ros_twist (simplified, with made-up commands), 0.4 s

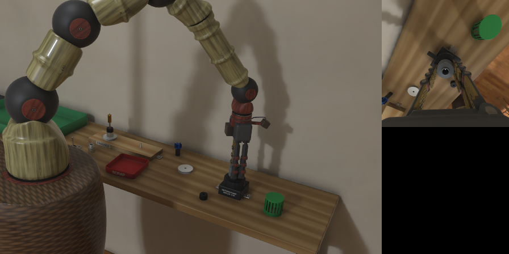R 608 -210 91, 0 0 -100, -56 -83 0, 43. Camera -360 -995 792, 63 66 -41, 74 -67 5

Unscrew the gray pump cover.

twist: {linear: {x: 0.000, y: 0.000, z: 0.002}, angular: {x: 0.00, y: 0.00, z: 0.00}}
gripper: {position: 0.054}
